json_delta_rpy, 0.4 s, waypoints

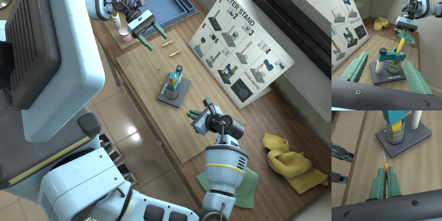R 438 -193 101, -10 71 -70, 99 15 1, 6. L 496 105 202, 13 -96 -27, -99 -13 0, 70. Base. Camera 148 -382 965, 23 28 -93, 79 -61 1

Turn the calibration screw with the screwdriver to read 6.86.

{"right": {"position": {"x": 43.2, "y": 56.8, "z": 49.3}, "rotation": {"roll": -0.4, "pitch": -0.2, "yaw": 14.3}, "grip": 0.00}, "left": {"position": {"x": -0.3, "y": 0.2, "z": 0.1}, "rotation": {"roll": -0.1, "pitch": 0.0, "yaw": 0.0}}}
